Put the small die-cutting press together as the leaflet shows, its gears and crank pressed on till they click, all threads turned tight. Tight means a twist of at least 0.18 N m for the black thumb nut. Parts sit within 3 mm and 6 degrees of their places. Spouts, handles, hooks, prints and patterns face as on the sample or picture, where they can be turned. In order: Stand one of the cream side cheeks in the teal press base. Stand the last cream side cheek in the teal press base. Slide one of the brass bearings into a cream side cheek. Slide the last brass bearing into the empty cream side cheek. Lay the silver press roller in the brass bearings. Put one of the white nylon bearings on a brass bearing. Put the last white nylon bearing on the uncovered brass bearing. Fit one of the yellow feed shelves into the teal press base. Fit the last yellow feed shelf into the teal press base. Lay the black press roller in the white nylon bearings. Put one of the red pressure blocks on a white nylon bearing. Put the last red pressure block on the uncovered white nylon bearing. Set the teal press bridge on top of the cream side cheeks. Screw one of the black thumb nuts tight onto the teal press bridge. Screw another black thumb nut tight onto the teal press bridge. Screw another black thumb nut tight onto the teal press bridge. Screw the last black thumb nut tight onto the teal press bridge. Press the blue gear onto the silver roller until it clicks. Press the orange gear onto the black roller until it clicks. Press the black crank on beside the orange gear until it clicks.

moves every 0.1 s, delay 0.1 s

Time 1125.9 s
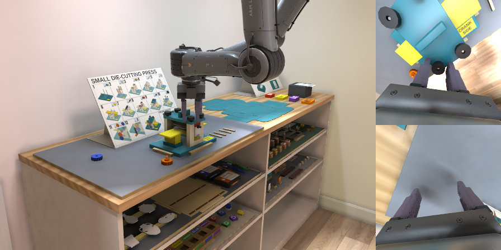C518 R513611644500600496504496400079e582523599 L504592539500600500600500502036e549533473

L500500500500467500500
L500500500500452500500
L501500500500448500500
L501501499500448500500
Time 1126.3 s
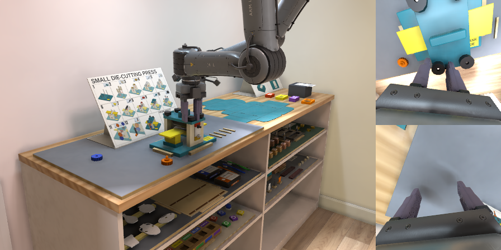C518 R513611644500600496504496400079e582523599 L504592539500600500585500552036e549533470

L500500500500447500500
L498500501500447500500
L499500500500448501500
L500500499500448501500
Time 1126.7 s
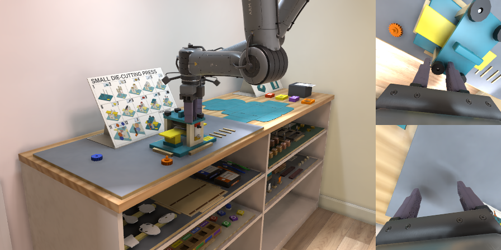C518 R513611645500600496504496400079e582523599 L504592539501600500531500595036e549532466

L499500500500448500500
L500500501500447500500
L501500500500447500500
L500500499500448500500
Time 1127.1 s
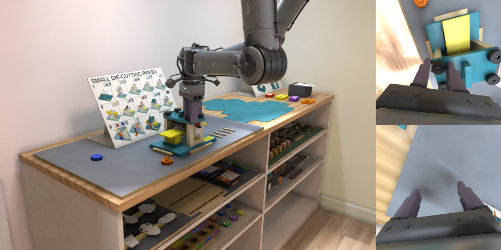C518 R513611645500600496504496400079e582523599 L504592539500600500445500583036e547532461

L500500500500448500500
L500500501500448500500
L499500500500448500500
L499500500500448500500
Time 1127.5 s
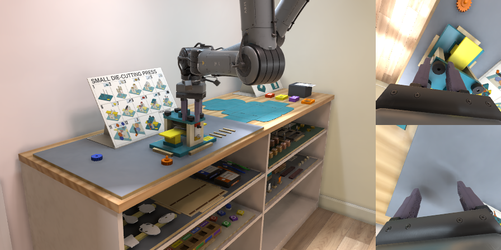C518 R513611644500600496504496400079e582523599 L504592539500600500402500519036e545532459

L500500500500448500500
L500500500500447500500
L500500500500447500500
L500500500500448500500
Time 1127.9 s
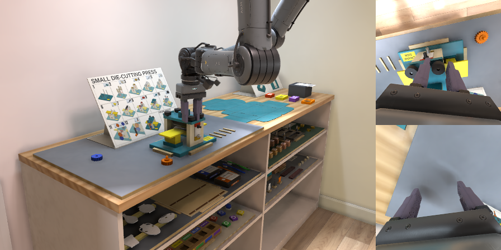C518 R513611644500600496504496400079e582523599 L504592539500600500418500442036e543532458

L500500500500448500500
L500501500500448500500
L500501500500448500500
L500500500500447500500e486502508
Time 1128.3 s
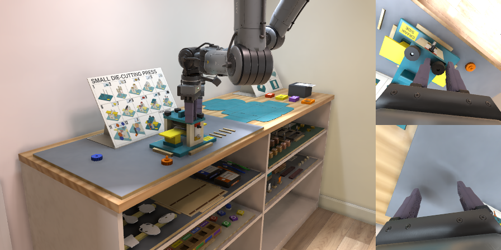C518 R513611644500600496504496400079e582523599 L504592539500600500474500403035e539532459

L499500501500448500500
L499500501500448500500
L500500500500447499500
L500501500500447499500e491500506
